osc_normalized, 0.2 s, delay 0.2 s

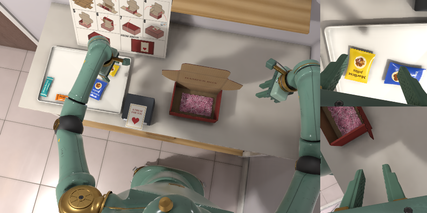R 549 -234 1012, -1 30 -95, 97 -24 -8, 29. L 550 358 890, 0 -1 -100, -98 21 -1, 81. Base. Camera 217 68 1923, 21 5 -98, 21 -98 -1

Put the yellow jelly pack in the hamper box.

[0.000, 0.000, 0.000, 0.000, 0.000, 0.000, 0.47, 0.048, 0.081, -0.017, 0.000, 0.000, 0.000, -0.48, 0.000, 0.000, 0.000]
